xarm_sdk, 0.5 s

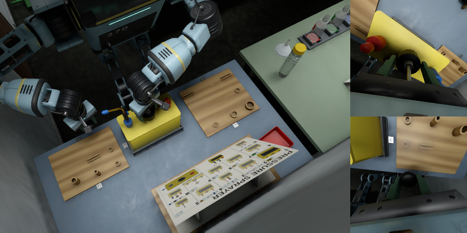R 379 -329 163, 0 2 -100, 32 -95 -2, 40. L 469 -102 216, -1 0 -100, 33 -94 0, 67. Base. Camera 895 -215 1141, -35 20 -92, 49 87 0
right.set_servo_cartesian([379.1, -328.6, 162.6, -178.7, -0.3, 18.8])
right.set_gripper_position(309)
left.set_servo_cartesian([469.4, -102.5, 216.1, -179.9, 0.5, 19.5])
left.set_gripper_position(515)
base.move(0.0, 0.0, 0.0)

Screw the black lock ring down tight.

right.set_servo_cartesian([379.3, -328.6, 162.5, -178.7, -0.3, 18.8])
right.set_gripper_position(239)
left.set_servo_cartesian([470.1, -101.8, 216.5, -179.9, 0.4, 34.1])
left.set_gripper_position(345)
